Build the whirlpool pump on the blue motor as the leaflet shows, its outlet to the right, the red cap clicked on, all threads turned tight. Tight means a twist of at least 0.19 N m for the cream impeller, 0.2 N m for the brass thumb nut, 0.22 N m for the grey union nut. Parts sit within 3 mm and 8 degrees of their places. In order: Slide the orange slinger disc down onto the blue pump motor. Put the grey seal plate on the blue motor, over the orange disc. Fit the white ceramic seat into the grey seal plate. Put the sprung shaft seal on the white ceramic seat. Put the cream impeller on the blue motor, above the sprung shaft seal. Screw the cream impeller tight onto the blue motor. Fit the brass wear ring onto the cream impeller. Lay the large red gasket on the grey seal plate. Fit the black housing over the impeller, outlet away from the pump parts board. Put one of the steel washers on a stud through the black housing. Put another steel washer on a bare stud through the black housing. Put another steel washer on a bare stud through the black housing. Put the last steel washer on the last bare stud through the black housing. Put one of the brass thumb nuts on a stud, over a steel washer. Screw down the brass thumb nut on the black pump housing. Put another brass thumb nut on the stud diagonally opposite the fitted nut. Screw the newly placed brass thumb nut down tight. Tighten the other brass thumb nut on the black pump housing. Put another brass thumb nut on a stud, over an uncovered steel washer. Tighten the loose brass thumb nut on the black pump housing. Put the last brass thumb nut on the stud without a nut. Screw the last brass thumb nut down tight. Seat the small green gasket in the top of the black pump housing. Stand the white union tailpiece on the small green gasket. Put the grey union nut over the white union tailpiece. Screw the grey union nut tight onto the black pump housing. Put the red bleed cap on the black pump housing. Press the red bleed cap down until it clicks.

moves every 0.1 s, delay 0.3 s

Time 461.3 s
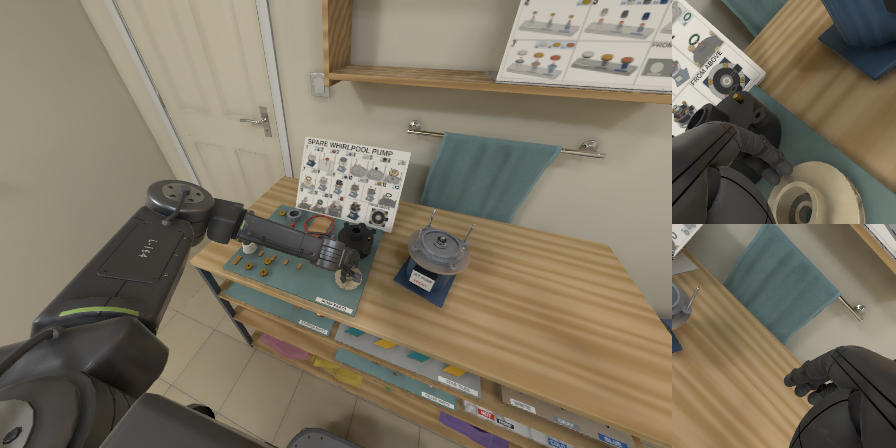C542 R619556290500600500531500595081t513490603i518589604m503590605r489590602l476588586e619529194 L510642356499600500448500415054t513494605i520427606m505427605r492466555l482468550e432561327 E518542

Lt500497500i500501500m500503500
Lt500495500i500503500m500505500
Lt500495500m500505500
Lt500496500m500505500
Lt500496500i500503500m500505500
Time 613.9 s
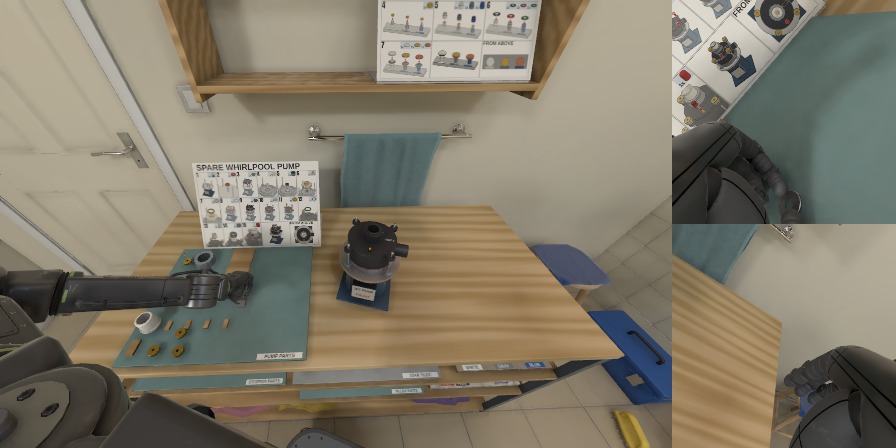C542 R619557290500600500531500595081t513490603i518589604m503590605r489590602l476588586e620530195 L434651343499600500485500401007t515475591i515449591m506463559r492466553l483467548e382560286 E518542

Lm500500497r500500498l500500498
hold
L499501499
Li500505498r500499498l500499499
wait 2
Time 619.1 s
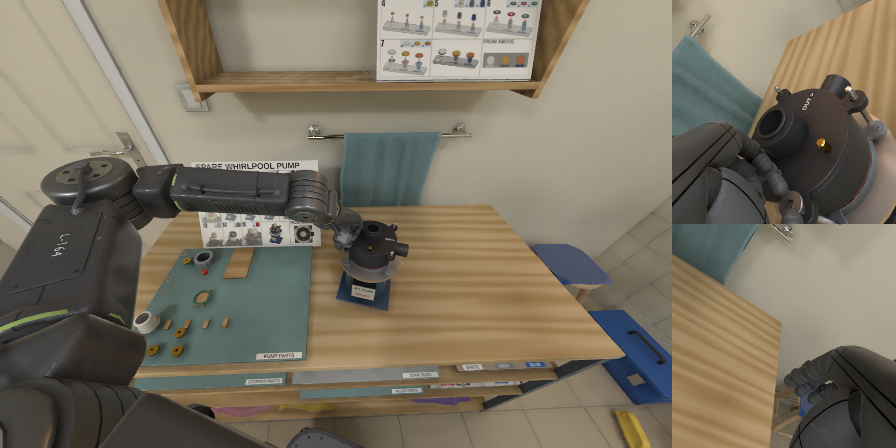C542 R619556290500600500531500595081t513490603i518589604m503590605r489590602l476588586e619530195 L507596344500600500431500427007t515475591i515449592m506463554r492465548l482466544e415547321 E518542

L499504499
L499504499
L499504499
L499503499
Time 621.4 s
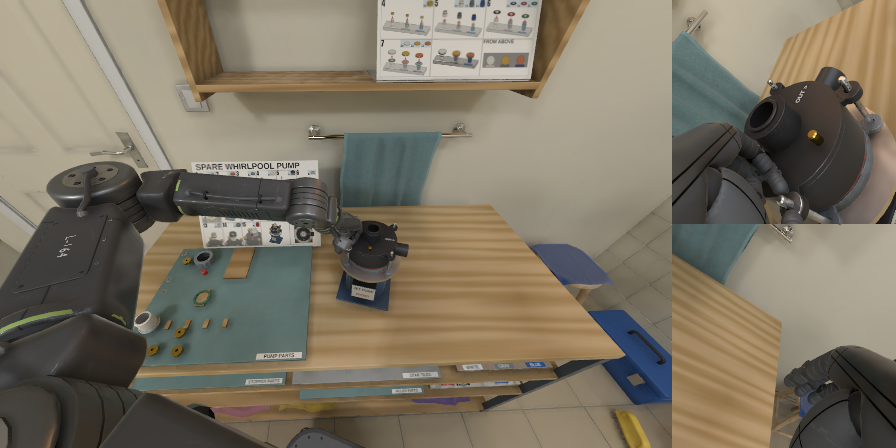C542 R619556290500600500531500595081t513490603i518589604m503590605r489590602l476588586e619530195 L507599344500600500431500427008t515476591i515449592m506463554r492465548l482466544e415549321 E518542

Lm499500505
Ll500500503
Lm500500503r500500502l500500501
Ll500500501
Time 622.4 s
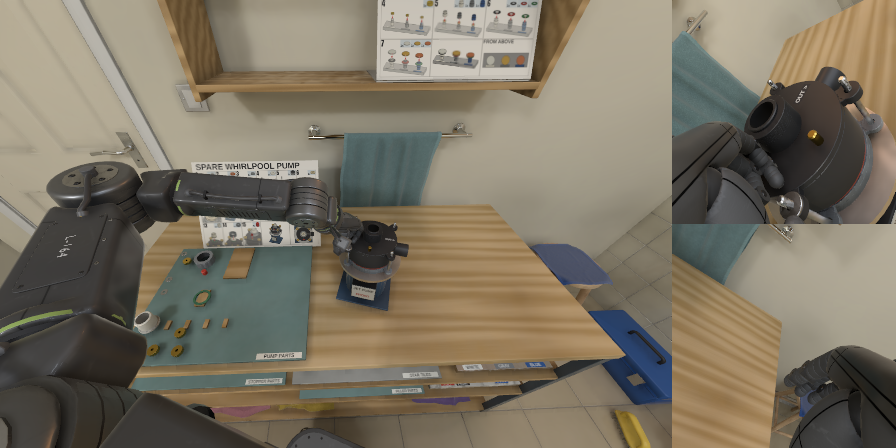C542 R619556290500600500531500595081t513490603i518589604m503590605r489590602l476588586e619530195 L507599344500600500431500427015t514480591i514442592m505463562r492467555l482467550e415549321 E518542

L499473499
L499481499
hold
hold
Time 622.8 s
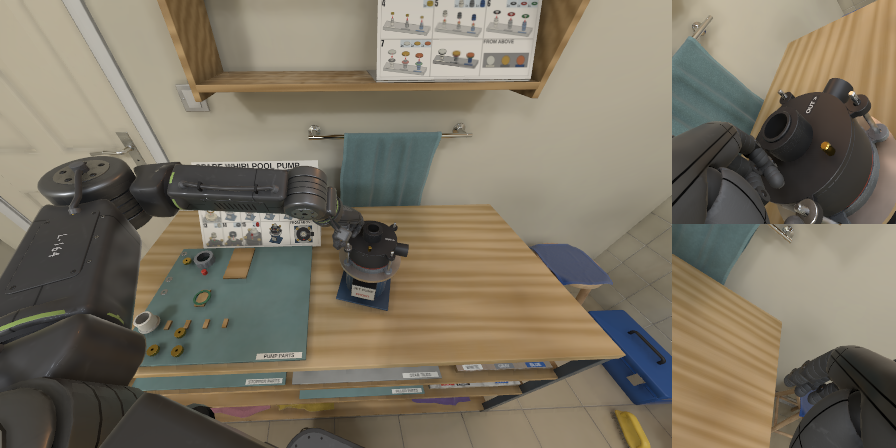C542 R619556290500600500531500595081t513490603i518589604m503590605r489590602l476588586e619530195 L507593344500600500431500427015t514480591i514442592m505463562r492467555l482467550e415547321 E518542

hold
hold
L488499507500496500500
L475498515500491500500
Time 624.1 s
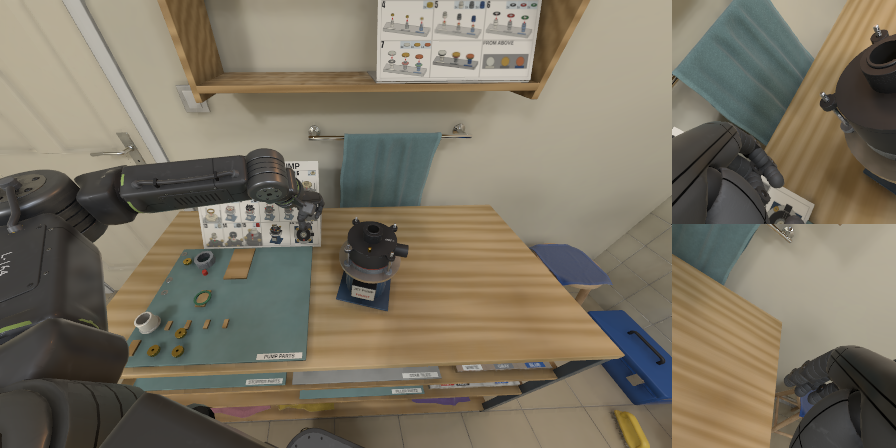C542 R619557290500600500531500595081t513490603i518589604m503590605r489590602l476588586e620530194 L483592358501600499454500411015t514480591i514442592m505463562r492467555l482467550e400548311 E518542

L428516511501479501500
L428518507501480501500
L428519504501480501500
L428521500500480500500
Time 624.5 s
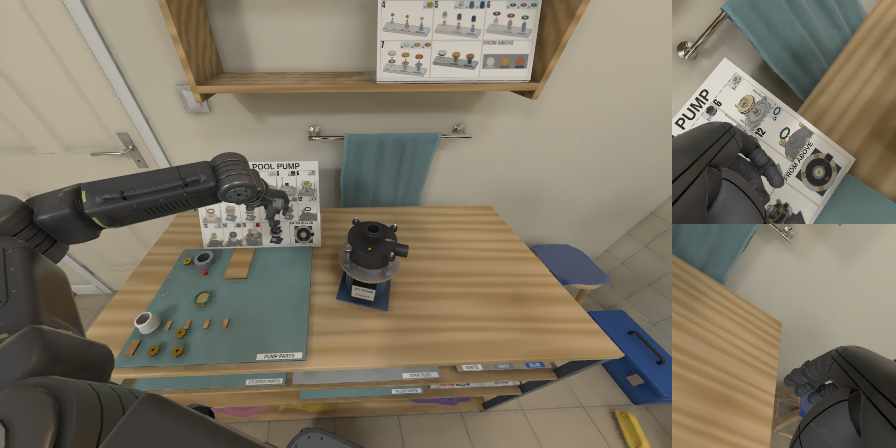C542 R619557290500600500531500595081t513490603i518589604m503590605r489590602l476588586e620530195 L461596365500600499475500403015t514480591i514442592m505463562r492467555l482467550e391551301 E518542

L428522497500480500500
L429524493500481500500
L430525490500481501500
L431526487500481501500
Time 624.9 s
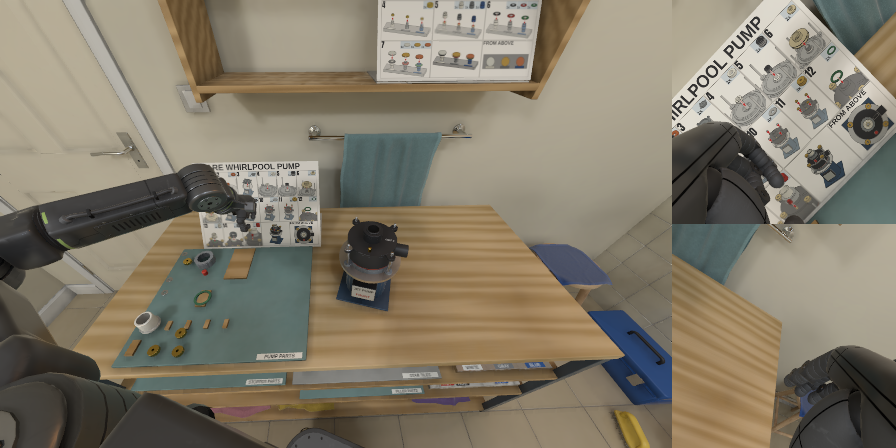C542 R619557290500600500531500595081t513490603i518589604m503590605r489590602l476588586e620530195 L440602367500600500496500400015t514480591i514442592m505463562r492467555l482467550e384554290 E518542

Re500500499 L432527484500481501500e489505467
L433529481500481501500
L435530478500482500500
L437531475500482500500
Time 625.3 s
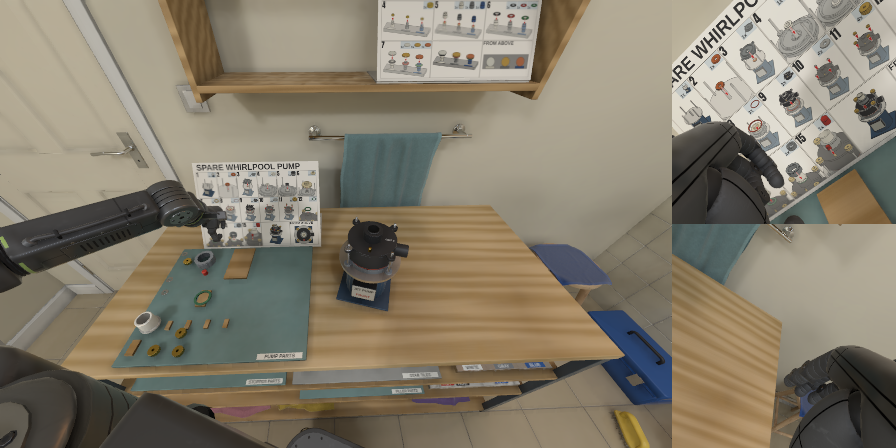C542 R619557290500600500531500595081t513490603i518589604m503590605r489590602l476588586e620530195 L418609365500600500516500401015t514480591i514442592m505463562r492467555l482467550e379555280 E518542

L438532473500482500500
L440532471500482501500
L442532469500483501500
L448531469500485501500e498503479
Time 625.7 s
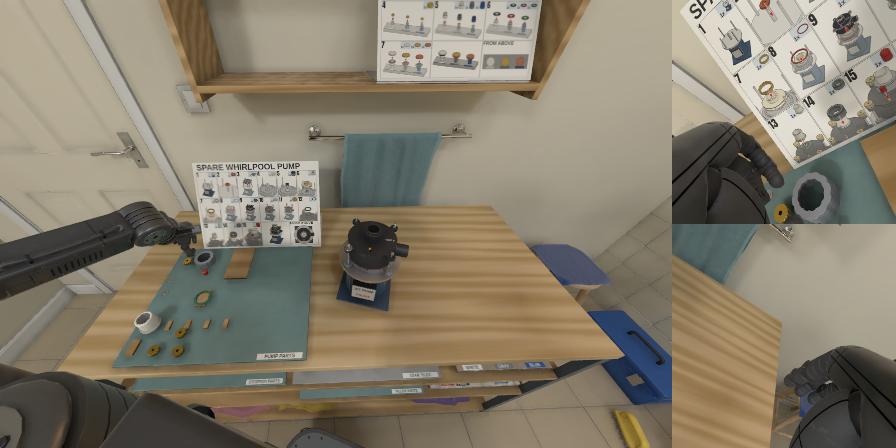C542 R619557290500600500531500595081t513490603i518589604m503590605r489590602l476588586e620530195 L398619359501600500535500406015t514480591i514442592m505463562r492467555l482467550e376556270 E518542

L455529472500487501500
L467528478500490501500
L478527484500493500500
L488520491
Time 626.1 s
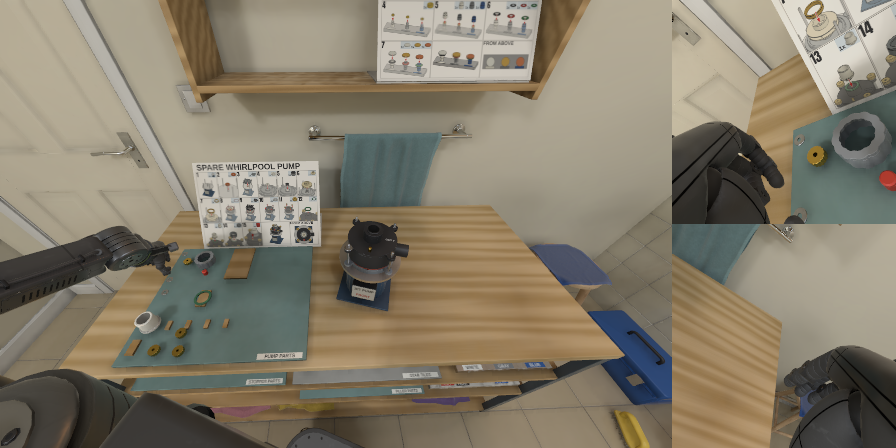C542 R619557290500600500531500595081t513490603i518589604m503590605r489590602l476588586e620530195 L380629350500600500552500414015t514480591i514442592m505463562r492467555l482467550e375556262 E518542

hold
hold
hold
hold
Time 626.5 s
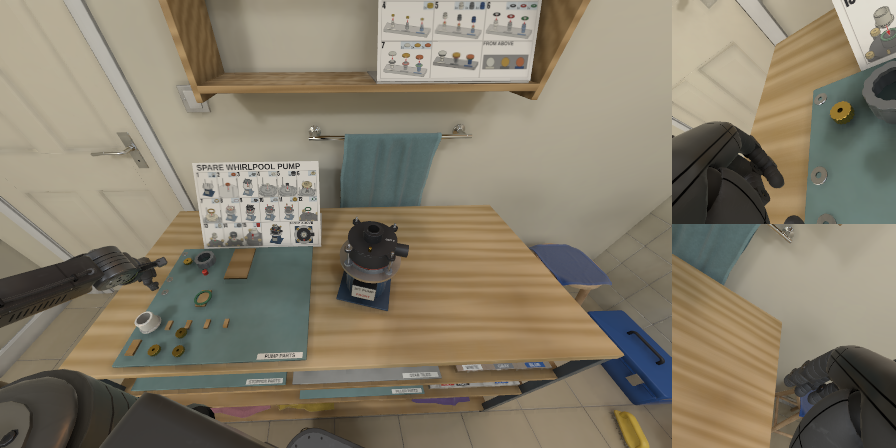C542 R619557290500600500531500595081t513490603i518589604m503590605r489590602l476588586e620530195 L371637345500600500559500419015t514480591i514442592m505463562r492467555l482467550e375557261 E518542

L500499499
hold
hold
L501499499
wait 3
L501509500
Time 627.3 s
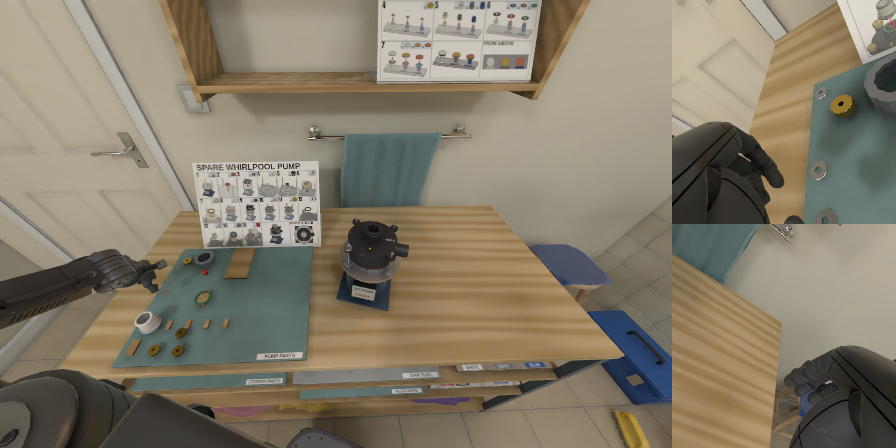C542 R619557290500600500531500595081t513490603i518589604m503590605r489590602l476588586e620530195 L371638345500600500560500420015t514480591i514442592m505463562r492467555l482467550e375557261 E518542

L501519500
L501527500
L501530499
L500526499
L500521499
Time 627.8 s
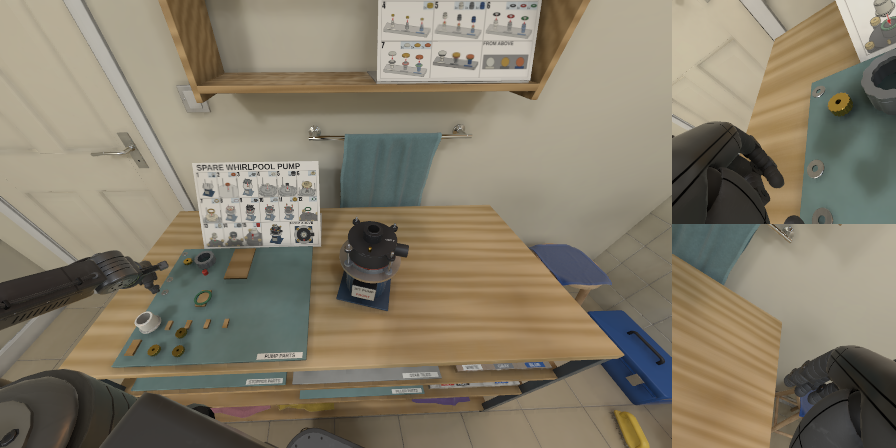C542 R619557290500600500531500595081t513490603i518589604m503590605r489590602l476588586e620530195 L371640345500600500560500420015t514480591i514442592m505463562r492467555l482467550e375557262 E518542

L500513499
hold
hold
Li500499500
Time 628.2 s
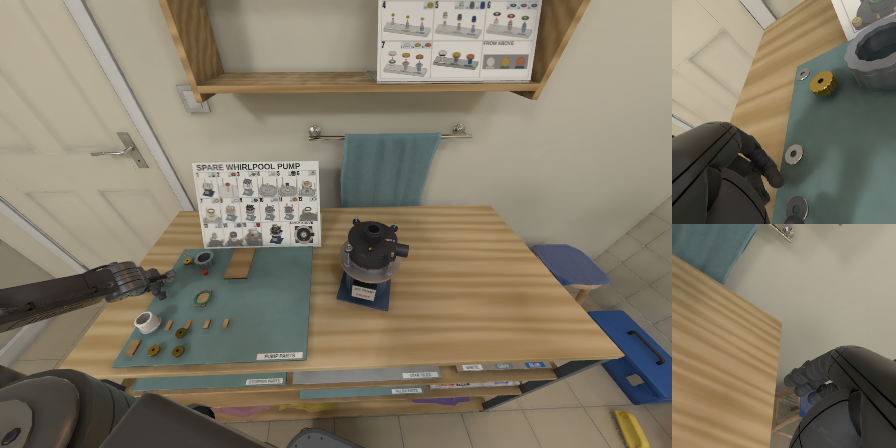C542 R619557290500600500531500595081t513490603i518589604m503590605r489590602l476588586e620530195 L371649345500600500559500420015t514480591i514442592m505463562r492467555l482467550e376558268 E518542

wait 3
Lt500497499i500502500
Lt500495499i500505500
Lt500495500
Li501505500
Li501505500
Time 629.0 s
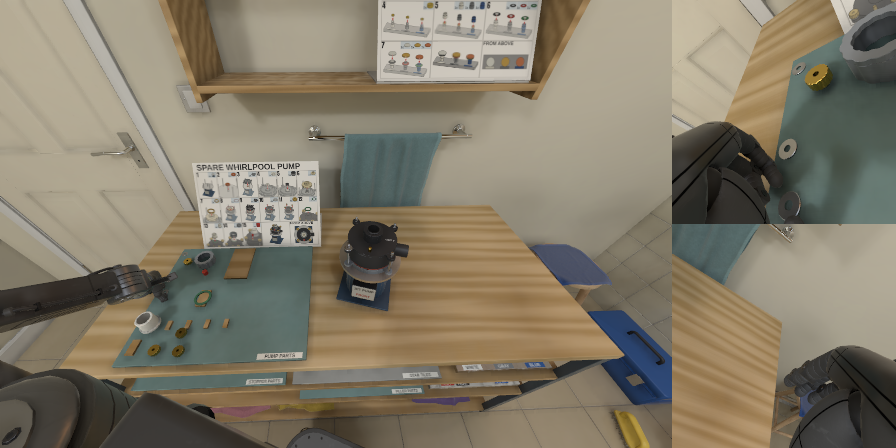C542 R619557290500600500531500595081t513490603i518589604m503590605r489590602l476588586e620530195 L371651345500600500560500420015t515479591i514441591m505463562r492467555l482467550e376558269 E518542

Lt500499500
Lt500498500i500505501
Lt500501499i500501500
Lt500498498i500503498m500500498r500499499l501500498
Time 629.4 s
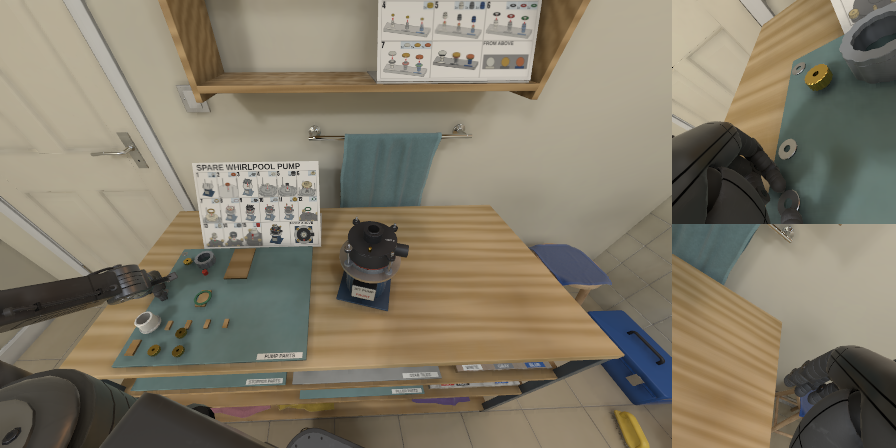C542 R619557290500600500531500595081t513490603i518589604m503590605r489590602l476588586e620530195 L371651345500600500560500420007t515474591i515447591m505463562r492467555l482467550e376558269 E518542

L500501499m500500497r500500497
Lt501495498i501504498
Lm500500497l500500498
Lm500500497r500500498l500500498
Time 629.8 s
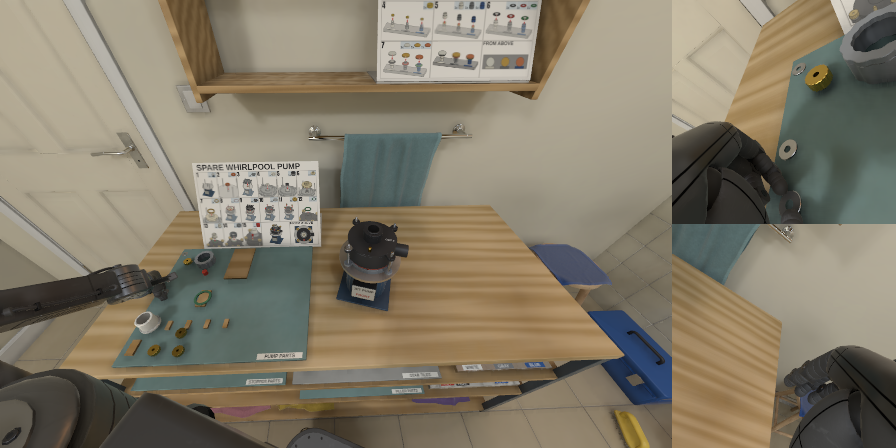C542 R619557290500600500531500595081t513490603i518589604m503590605r489590602l476588586e620530195 L371651345500600500560500420007t514475590i515449592m505463562r492466555l482467550e376558269 E518542

Lr500500498
Lt500496499m500500497r500500498l500500498
hold
Lm500500498r499499498l500499498
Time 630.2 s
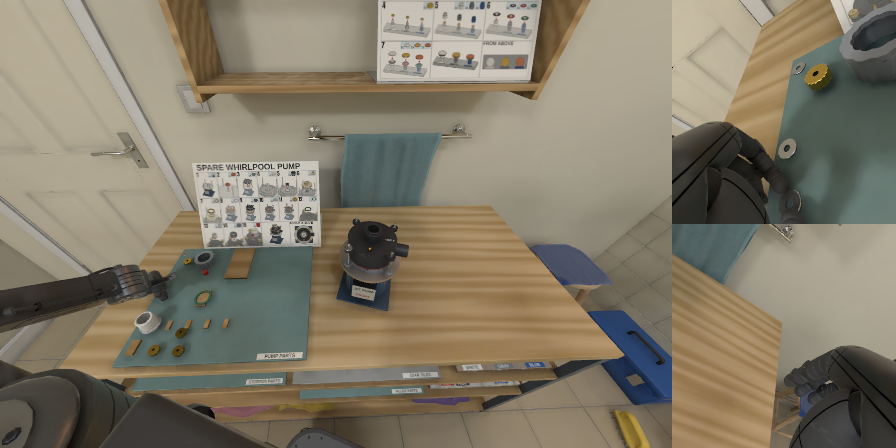C542 R619557290500600500531500595081t513490603i518589604m503590605r489590602l476588586e620530195 L371651345500600500560500420006t515475590i516449591m505463557r492467552l482467547e376558269 E518542

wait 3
L502491500
L505482503500501501500m500499499r500499499l500499499e498495494
L515473513500505500500
L527469523500509500500
L540468533500514500500
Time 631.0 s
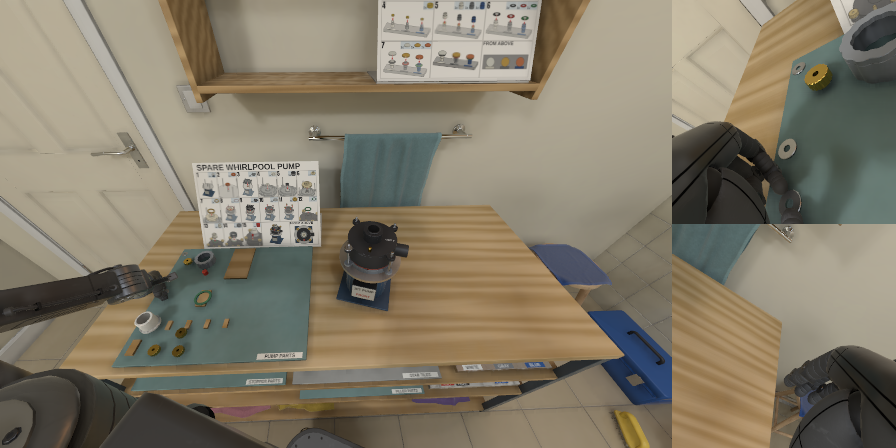C542 R619557290500600500531500595081t513490603i518589604m503590605r489590602l476588586e620530195 L371650345500600500560500420006t515475591i516449591m505463555r491466549l482466545e376558269 E518542

L549469538500517500500
L555471540501519500500
L558471540501519500500
L560472537501519500500
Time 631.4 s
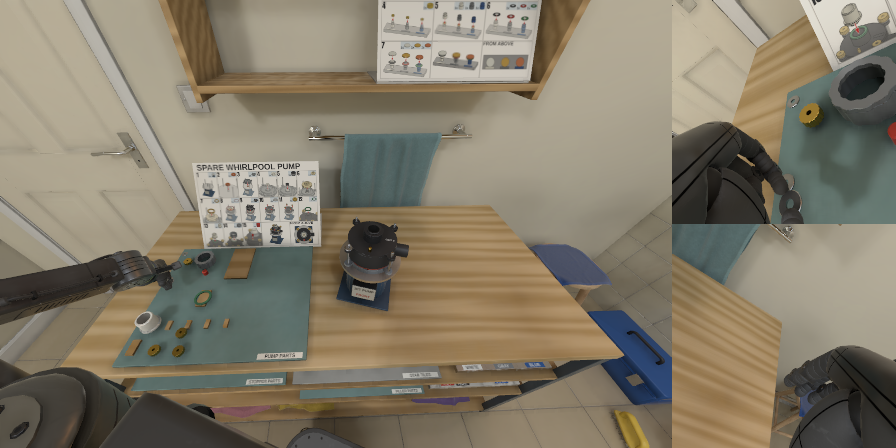C542 R619557290500600500531500595081t513490603i518589604m503590605r489590602l476588586e620530195 L378642350500600500554500416007t515475591i516449591m505462554r491465548l482465544e376556269 E518542

L563471535500519500500
L564471531500519500500
L566471529500519499500
L567472526500519499500
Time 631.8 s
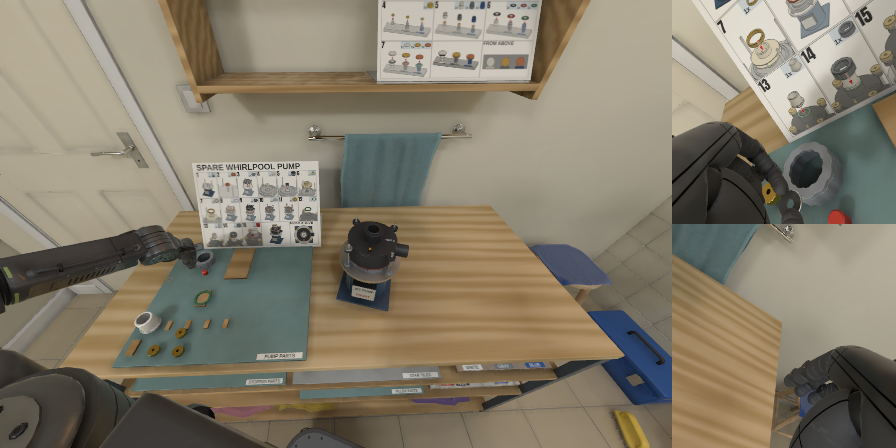C542 R619557290500600500531500595081t513490603i518589604m503590605r489590602l476588586e620530195 L395633363500600500536500407007t515475591i516449591m505462554r491465548l482465544e378556277 E518542

L568472523500519499500
L569472520501519500500
L570472517501519500500e521494535
L570472513501519500500e522492534
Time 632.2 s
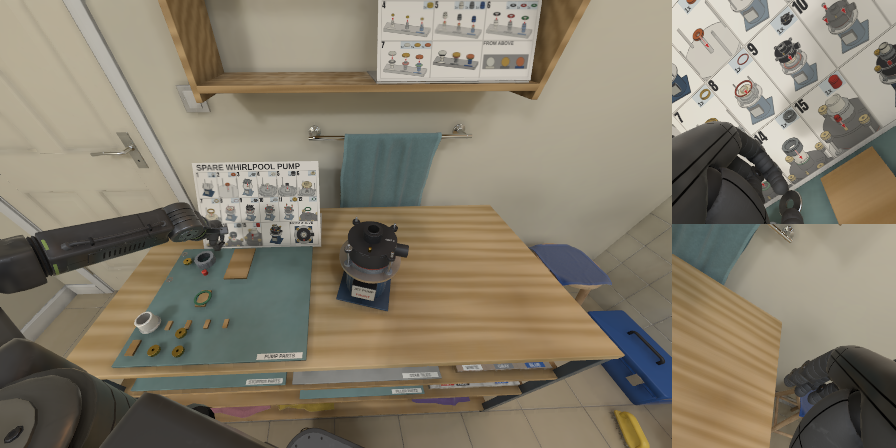C542 R619557290500600500531500595081t513490603i518589604m503590605r489590602l476588586e620530195 L414625372500600500516500401007t515475591i516449591m505462554r491465548l482465544e382556287 E518542

L571472510500519499500e524491534
L571472507500519500500e527490532
L571472505500519500500e528491532
L572472502500519500500e530490531
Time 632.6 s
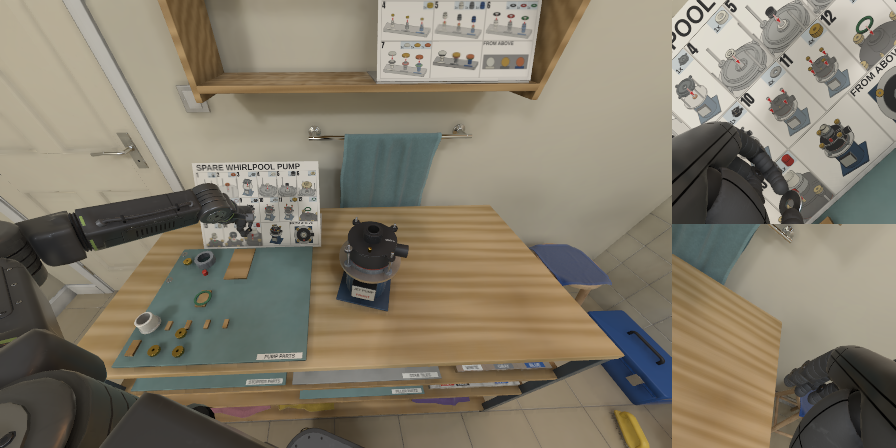C542 R619557290500600500531500595081t513490603i518589604m503590605r489590602l476588586e620530195 L436617378500600500496500400007t515475591i516449591m505462554r491465548l482465544e388555298 E518542

L572472498500519499500e531489529
L572472495500519499500e533487528
L571472492500519499500
L571472489500518500500
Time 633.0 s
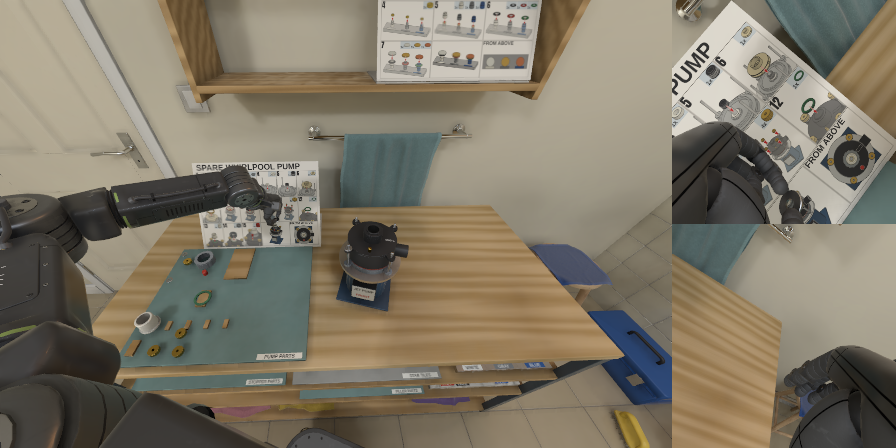C542 R619557290500600500531500595081t513490603i518589604m503590605r489590602l476588586e620530194 L458608380499600500476500403007t515475591i516449591m505462554r491465548l482465544e397552307 E518542

L570473486500518500500
L570473483500518500500
L568474480500518499500e540486520
L562476479500517499500
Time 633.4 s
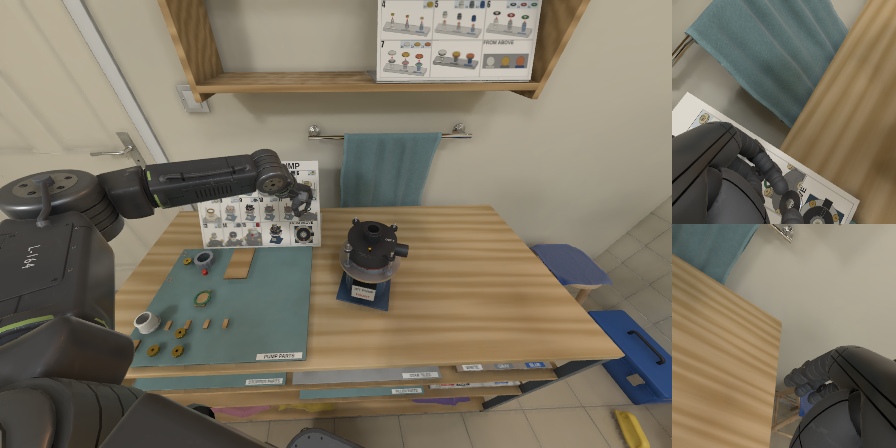C542 R619556290500600500531500595081t513490603i518589604m503590605r489590602l476588586e619530194 L480600379500600500458500409007t515475591i516449591m505462554r491465548l482465544e407548316 E518542

L555479479500515499500
L543489482500512499500
L531500486500509499500
L518505492
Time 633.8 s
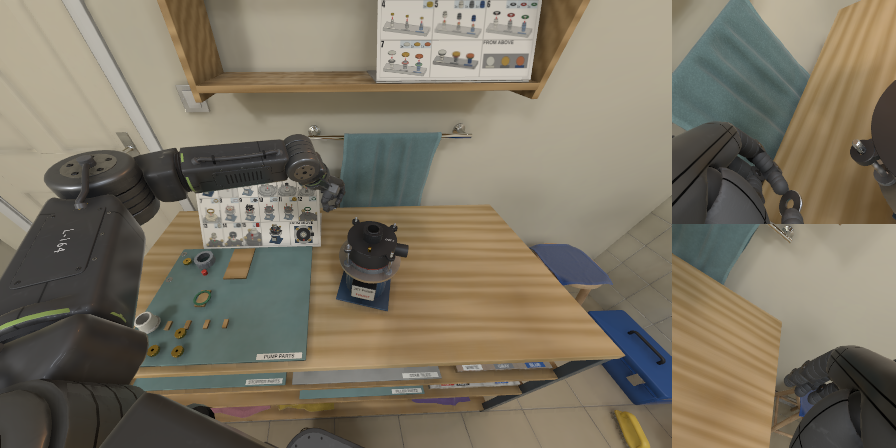C542 R619557290500600500531500595081t513490603i518589604m503590605r489590602l476588586e619530194 L501592374499600500441500419007t515475591i516449591m505462554r491465548l482465544e419544322 E518542

hold
L502502498
hold
hold
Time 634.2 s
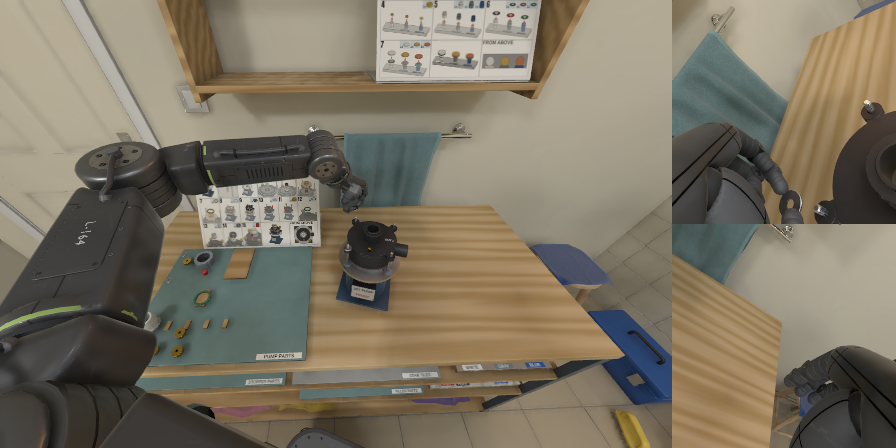C542 R619557290500600500531500595081t513490603i518589604m503590605r489590602l476588586e619530194 L512590369500600500433500426007t515475591i516449591m505462554r491465548l482465544e426543325 E518542

hold
hold
hold
L498499500
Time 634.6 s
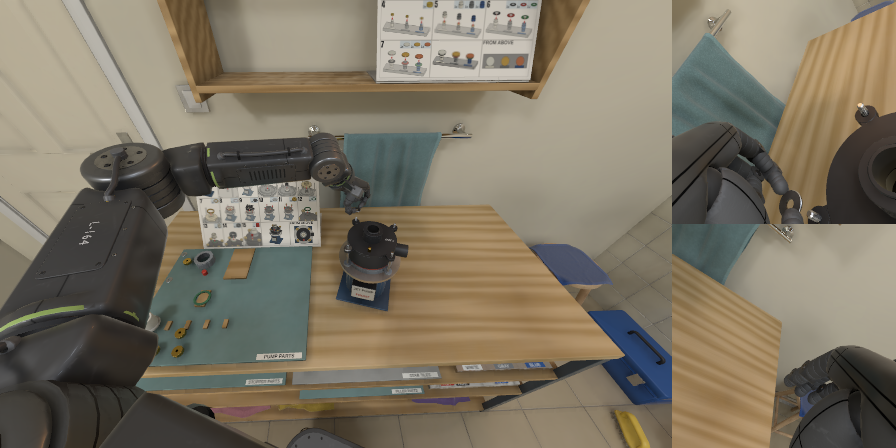C542 R619557290500600500531500595081t513490603i518589604m503590605r489590602l476588586e619530194 L513591369500600500432500427007t515475591i516449591m505462554r491465548l482465544e426544325 E518542

hold
hold
L498499499
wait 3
L499501499
L499503499
L499505499500501500500
L499506499
L499506499
L499507499
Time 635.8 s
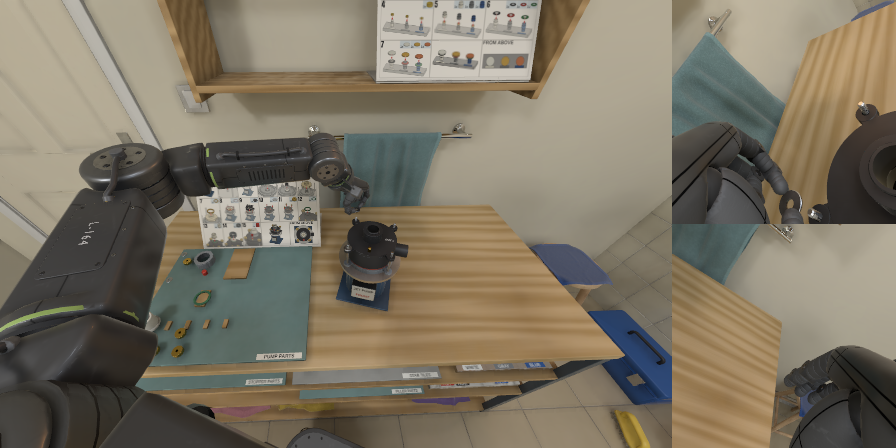C542 R619557290500600500531500595081t513490603i518589604m503590605r489590602l476588586e619530194 L513591369500600500432500427007t515475591i516449591m505462554r491465548l482465544e426544325 E518542

L499507499
L500507499
L500506499
L499506499
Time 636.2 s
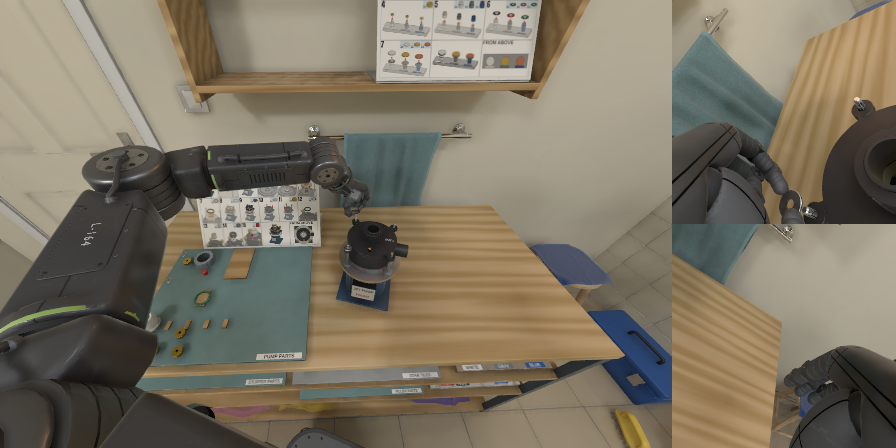C542 R619557290500600500531500595081t513490603i518589604m503590605r489590602l476588586e619530194 L513593369500600500431500427007t515475591i516449591m505462554r491465548l482465544e426545325 E518542

L499505499
L499504499
L499503499
L499503499
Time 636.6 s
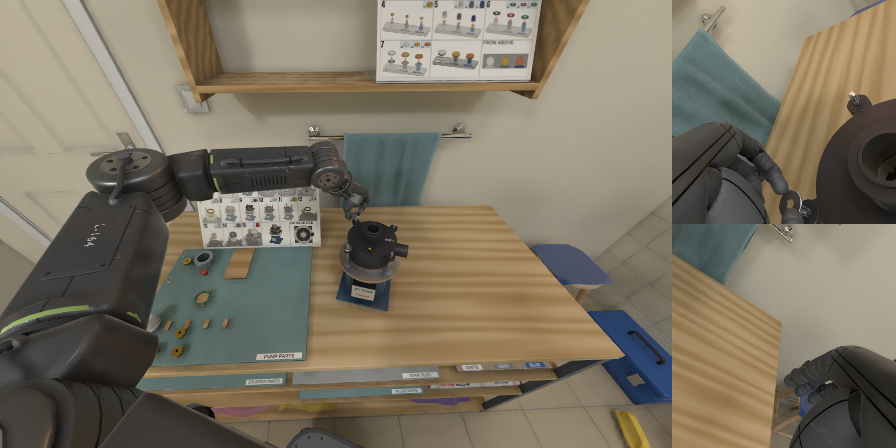C542 R619557290500600500531500595081t513490603i518589604m503590605r489590602l476588586e619530194 L513595369500600500431500427007t515475591i516449591m505462554r491465548l482465544e426546326 E518542

hold
L499502499
L499502499
L499502499
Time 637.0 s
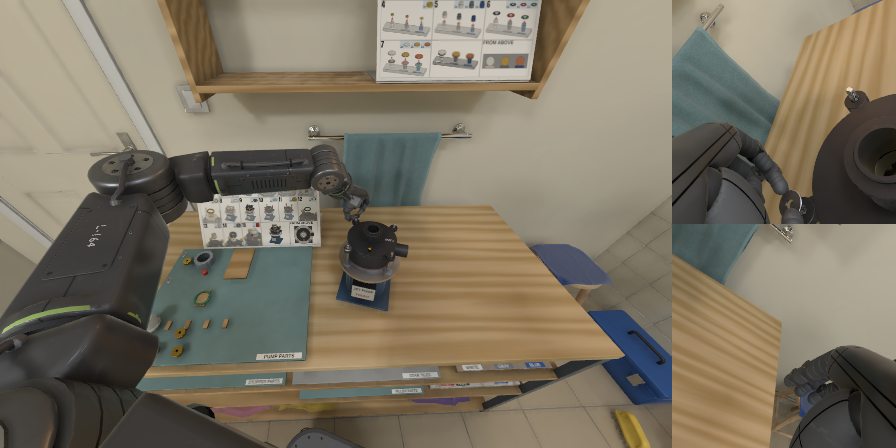C542 R619557290500600500531500595081t513490603i518589604m503590605r489590602l476588586e619530194 L513596369500600500431500427007t515475591i516449591m505462554r491465548l482465544e426547326 E518542

L499503499
L499503499
L499504499
L499504499
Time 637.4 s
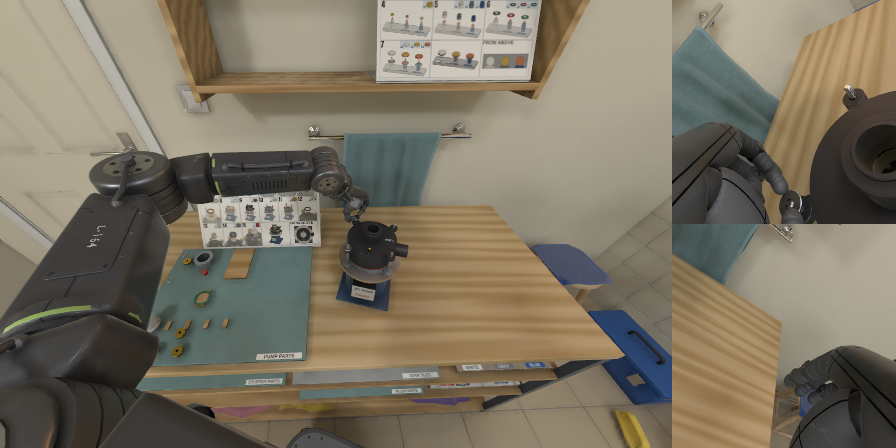C542 R619557290500600500531500595081t513490603i518589604m503590605r489590602l476588586e619530194 L513597369500600500431500427007t515475591i516449591m505462554r491465548l482465544e426547326 E518542

L499504499
L499503499
L499502499
L499502499
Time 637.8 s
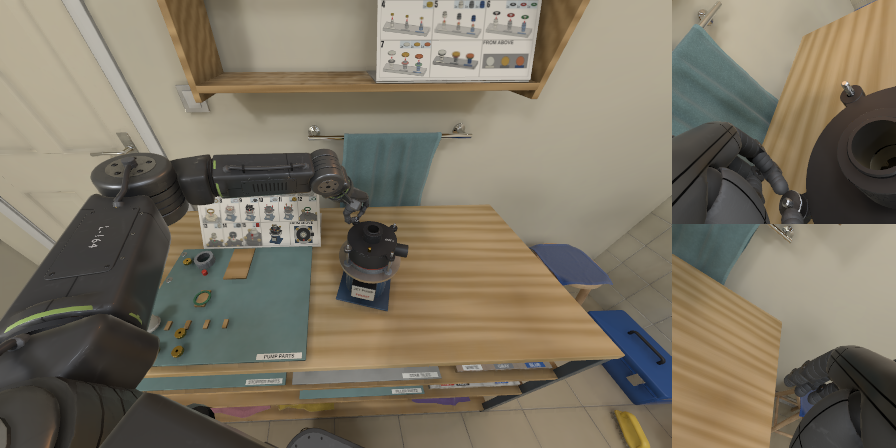C542 R619557290500600500531500595081t513490603i518589604m503590605r489590602l476588586e619530194 L513599369500600500431500427007t515475591i516449591m505462554r491465548l482465544e426548326 E518542

hold
hold
hold
hold
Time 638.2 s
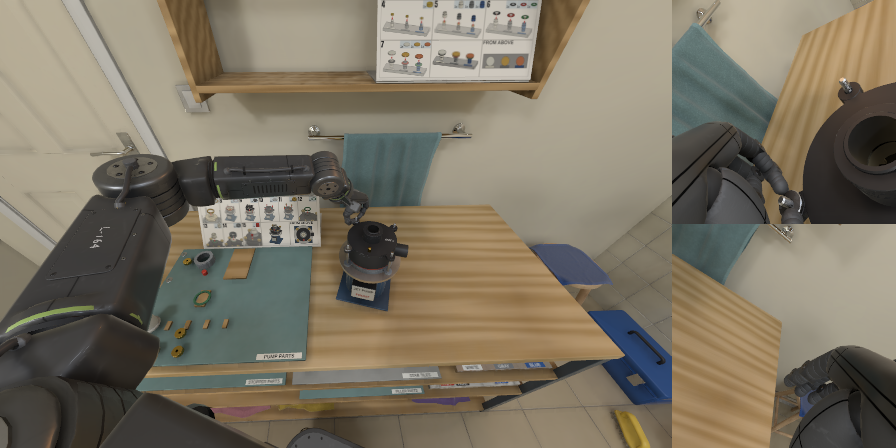C542 R619557290500600500531500595081t513490603i518589604m503590605r489590602l476588586e619530194 L513600369500600500431500427007t515475591i516449591m505462554r491465548l482465544e426548326 E518542

Lt500498499i500502499
Lt501500500i500501500
Lt500501500i500499500
Lt500502500i500498500
Lt500503500i500497500
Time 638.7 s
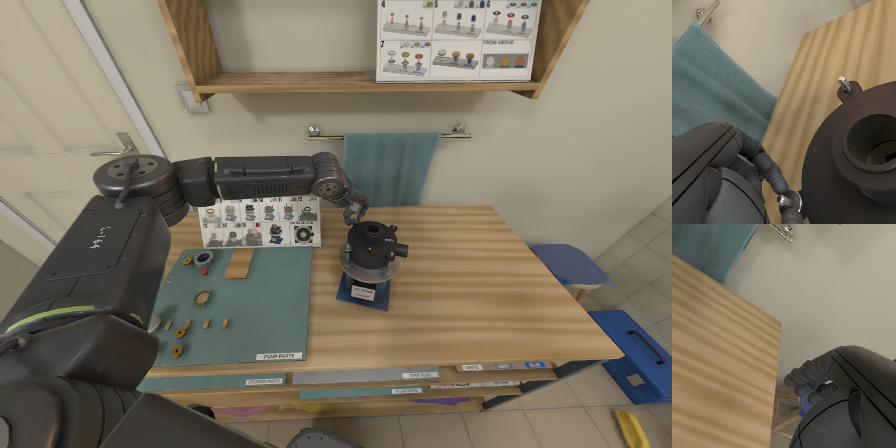C542 R619557290500600500531500595081t513490603i518589604m503590605r489590602l476588586e619530194 L513600369500600500431500427007t515475591i515449591m505462554r491465548l482465544e426548326 E518542

Lt499505500i499493500m500501503r500500502l500500501
Lt499503500m500501506r500500503l501502503
Lm500501506r500501503
Lm500500505r500500502l500501502
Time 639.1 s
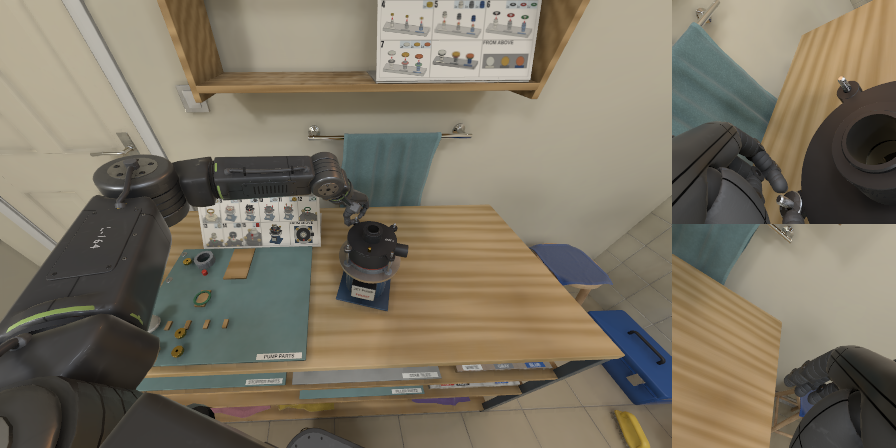C542 R619557290500600500531500595081t513490603i518589604m503590605r489590602l476588586e619530194 L513600369500600500431500427010t515477591i515447592m505462554r491465548l482465544e426548326 E518542

Lm500500503r500500502l500500501
Lm500500502r500500502l500500501
Ll500500501
Lr500500502l500500501
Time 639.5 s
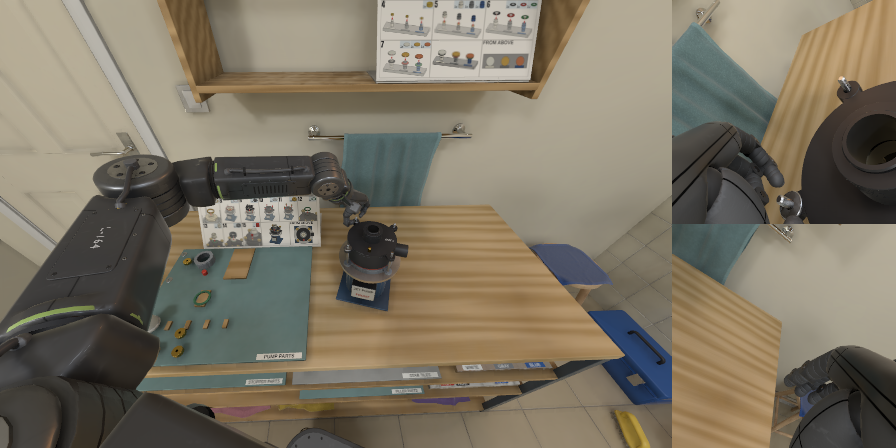C542 R619557290500600500531500595081t513490603i518589604m503590605r489590602l476588586e619530194 L513600369500600500431500427015t514480591i514442592m505463561r492465552l482467547e426548326 E518542

Ll500500501
L499495499r500500502l500500501
L499487499l500500501
L499478499e500489499
L499471499r500501501l501500501e501486499
L499473499e501487499
Le501490499
